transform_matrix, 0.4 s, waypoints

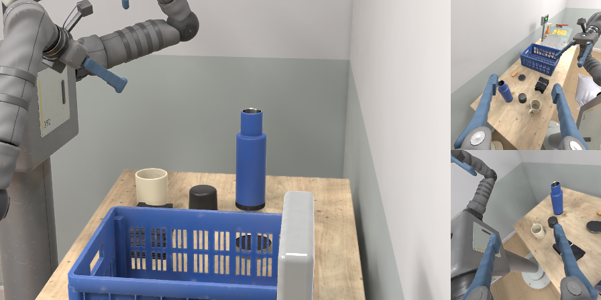R 300 -206 1298, 20 83 -53, 89 -38 -27, 124. L 332 114 1422, 54 -69 -48, -83 -52 -19, 124. Camera 880 -1697 1656, -19 93 -32, 98 20 0
right matrix: 0.420 0.886 0.195 0.300 0.415 -0.379 0.827 -0.206 0.807 -0.267 -0.527 1.298; gripper: 0.124
left matrix: 0.118 -0.832 0.542 0.332 -0.501 -0.521 -0.691 0.114 0.858 -0.190 -0.478 1.422; gripper: 0.124

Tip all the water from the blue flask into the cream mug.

left matrix: 0.105 -0.846 0.524 0.342 -0.493 -0.501 -0.711 0.117 0.864 -0.184 -0.470 1.414
